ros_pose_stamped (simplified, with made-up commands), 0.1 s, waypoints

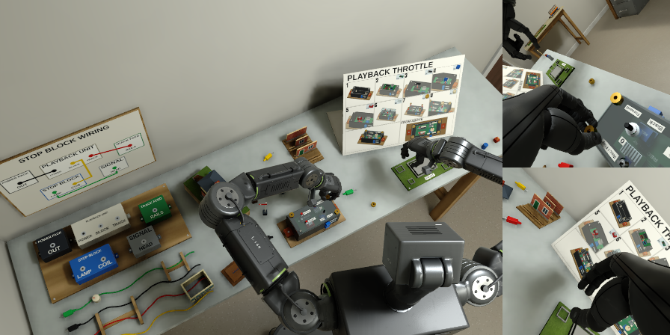R 500 -256 1002, 0 0 -100, 94 34 0, 24, tips 12 21 104, 20 58 106, 5 58 105, -8 34 56, -18 33 50. L 447 12 930, 0 1 -100, -6 100 1, 7, tips 15 -29 105, 20 -47 105, 5 -49 105, -8 -36 47, -18 -35 43. Base. Camera -136 378 2256, 48 -10 -87, -17 -99 2
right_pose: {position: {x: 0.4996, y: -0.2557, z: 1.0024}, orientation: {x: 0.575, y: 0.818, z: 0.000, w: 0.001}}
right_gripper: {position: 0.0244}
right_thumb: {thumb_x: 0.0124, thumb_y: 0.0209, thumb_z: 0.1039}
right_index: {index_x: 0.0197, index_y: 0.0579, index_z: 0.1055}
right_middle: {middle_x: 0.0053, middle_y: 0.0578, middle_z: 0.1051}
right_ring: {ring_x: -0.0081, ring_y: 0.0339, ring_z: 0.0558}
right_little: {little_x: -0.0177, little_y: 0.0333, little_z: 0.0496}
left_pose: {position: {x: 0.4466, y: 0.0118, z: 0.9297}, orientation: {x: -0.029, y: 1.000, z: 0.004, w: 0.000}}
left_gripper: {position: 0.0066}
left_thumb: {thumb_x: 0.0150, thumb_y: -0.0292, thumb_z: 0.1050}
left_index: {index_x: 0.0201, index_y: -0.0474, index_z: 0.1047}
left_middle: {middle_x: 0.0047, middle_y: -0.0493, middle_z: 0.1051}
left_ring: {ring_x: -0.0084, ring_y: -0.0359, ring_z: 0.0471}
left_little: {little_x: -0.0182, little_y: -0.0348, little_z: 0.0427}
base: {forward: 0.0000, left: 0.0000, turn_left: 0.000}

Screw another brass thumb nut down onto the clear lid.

right_pose: {position: {x: 0.4990, y: -0.2574, z: 1.0017}, orientation: {x: 0.576, y: 0.818, z: 0.000, w: 0.000}}
right_gripper: {position: 0.0240}
right_thumb: {thumb_x: 0.0112, thumb_y: 0.0210, thumb_z: 0.1039}
right_index: {index_x: 0.0197, index_y: 0.0573, index_z: 0.1046}
right_middle: {middle_x: 0.0053, middle_y: 0.0573, middle_z: 0.1053}
right_ring: {ring_x: -0.0081, ring_y: 0.0339, ring_z: 0.0543}
right_little: {little_x: -0.0175, little_y: 0.0333, little_z: 0.0497}
left_pose: {position: {x: 0.4474, y: 0.0127, z: 0.9296}, orientation: {x: 0.298, y: 0.955, z: 0.002, w: -0.001}}
left_gripper: {position: 0.0000}
left_thumb: {thumb_x: 0.0117, thumb_y: -0.0419, thumb_z: 0.1005}
left_index: {index_x: 0.0184, index_y: -0.0419, index_z: 0.1031}
left_middle: {middle_x: 0.0047, middle_y: -0.0435, middle_z: 0.1026}
left_ring: {ring_x: -0.0089, ring_y: -0.0354, ring_z: 0.0468}
left_little: {little_x: -0.0176, little_y: -0.0335, little_z: 0.0439}
base: {forward: -0.0003, left: 0.0000, turn_left: -0.001}
